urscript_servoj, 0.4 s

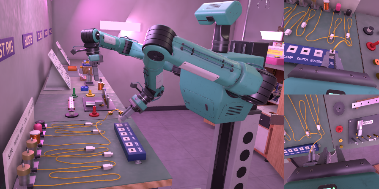R joints 107 56 -92 101 -71 104 -126, 543 -318 226, -14 3 -99, -12 -99 -1, 28. L joints 112 -13 -117 115 -124 78 -48, 454 -142 68, 71 -9 -70, -12 -99 1, 16. Torso joints 589. Base. Camera 811 877 480, -39 -88 -26, -92 39 6
servoj([1.8701, 0.9742, -1.6137, 1.7641, -1.2449, 1.8163, -2.1946]) # right
rq_move(190) # right
servoj([1.9626, -0.2216, -2.0480, 2.0146, -2.1656, 1.3639, -0.8319]) # left
rq_move(219) # left
set_torso([0.589])
set_base([0.000, 0.000, 0.0000])

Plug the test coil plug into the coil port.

servoj([1.9402, -0.2268, -2.0675, 2.0076, -2.1858, 1.3550, -0.8187]) # left
rq_move(255) # left
set_base([0.000, 0.000, 0.0004])
